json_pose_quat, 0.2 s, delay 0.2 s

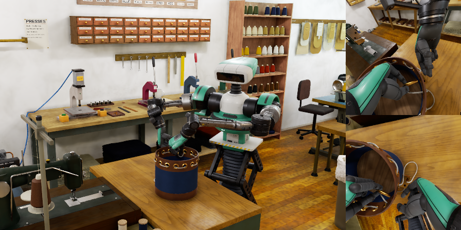R 438 -153 1039, -27 85 -45, 27 -38 -88, 8, tips 15 31 125, 15 64 126, 6 44 74, -10 41 66, -21 39 59. L 499 -99 1038, -39 -6 -92, -56 81 18, 0, tips 16 -37 124, 17 -56 126, 7 -45 63, -10 -43 56, -22 -42 51. Base. Camera 2010 835 1708, -81 -52 -25, -54 84 2
{"right": {"position": [0.438, -0.153, 1.039], "rotation": [0.522, -0.831, -0.189, 0.045], "gripper": 0.008, "thumb": [0.015, 0.031, 0.125], "index": [0.015, 0.064, 0.126], "middle": [0.006, 0.044, 0.074], "ring": [-0.010, 0.041, 0.066], "little": [-0.021, 0.039, 0.059]}, "left": {"position": [0.499, -0.099, 1.038], "rotation": [0.197, 0.308, -0.930, -0.033], "gripper": 0.000, "thumb": [0.016, -0.037, 0.124], "index": [0.017, -0.056, 0.126], "middle": [0.007, -0.045, 0.063], "ring": [-0.010, -0.043, 0.056], "little": [-0.022, -0.042, 0.051]}, "base": [0.000, 0.000, 0.000]}

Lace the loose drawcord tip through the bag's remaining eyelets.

{"right": {"rotation": [0.521, -0.830, -0.191, 0.047], "index": [0.015, 0.063, 0.126], "ring": [-0.010, 0.041, 0.065]}, "left": {"position": [0.498, -0.099, 1.037], "rotation": [0.201, 0.318, -0.926, -0.027], "thumb": [0.017, -0.047, 0.121], "index": [0.018, -0.046, 0.122], "middle": [0.006, -0.045, 0.063]}}
